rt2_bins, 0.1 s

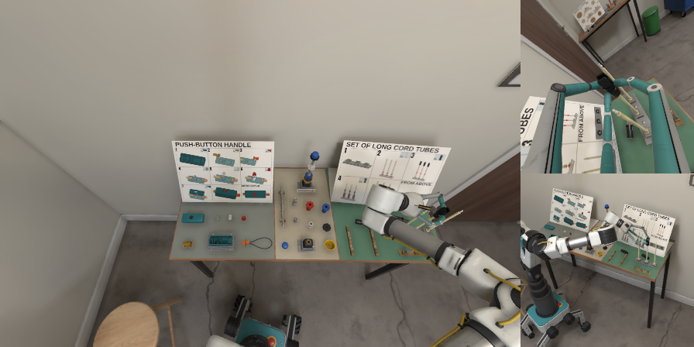R 671 -484 217, 32 -84 -43, -51 24 -83, 22, tips 0 -15 198, 19 10 200, -13 8 198. Base. Camera 145 14 1012, 51 17 -84, 32 -95 -1

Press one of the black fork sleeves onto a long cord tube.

0 128 128 111 128 128 128 246 128 128 128 128 128 128 128 128 128 128 128 128
